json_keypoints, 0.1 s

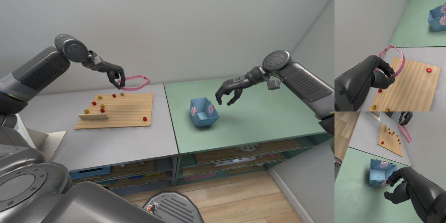R 570 -72 141, 0 0 -100, -2 100 0, 22, tips 15 28 125, 24 65 125, 6 65 125, -10 40 66, -21 39 60. L 443 428 196, -1 1 -100, -97 23 1, 0, tips 15 -40 124, 23 -52 125, 6 -53 125, -10 -42 56, -22 -42 51. Base. Head 22 44. Camera 94 33 508, 63 27 -73, 37 -93 -2
{"right": {"points": [569.4, -71.9, 261.0, 569.9, -92.8, 141.0, 569.1, -50.8, 141.0], "thumb": [14.8, 28.2, 124.6], "index": [24.0, 65.0, 125.2], "middle": [6.2, 65.4, 125.3], "ring": [-9.6, 40.2, 65.8], "little": [-21.1, 39.4, 59.6]}, "left": {"points": [443.8, 426.7, 316.2, 433.2, 430.0, 196.3, 452.7, 425.4, 196.2], "thumb": [14.6, -39.5, 123.9], "index": [23.3, -52.2, 125.4], "middle": [6.0, -52.9, 125.2], "ring": [-10.1, -42.3, 56.1], "little": [-22.1, -41.7, 50.7]}, "base": [0.0, 0.0, 0.000], "head": [0.378, 0.764]}

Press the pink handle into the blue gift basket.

{"right": {"points": [569.8, -71.9, 260.9, 570.3, -92.7, 140.9, 569.5, -50.7, 141.0], "thumb": [14.9, 28.5, 124.6], "index": [23.9, 64.7, 125.1], "middle": [5.9, 65.3, 125.3], "ring": [-9.7, 40.4, 65.4], "little": [-21.7, 39.4, 59.1]}, "left": {"points": [454.9, 385.0, 337.7, 433.3, 382.7, 219.2, 453.1, 384.6, 217.3], "thumb": [16.0, -54.1, 118.6], "index": [21.8, -45.0, 122.1], "middle": [5.2, -45.0, 120.7], "ring": [-10.2, -42.5, 56.0], "little": [-21.6, -41.8, 50.9]}, "base": [-0.1, 0.0, 0.000]}
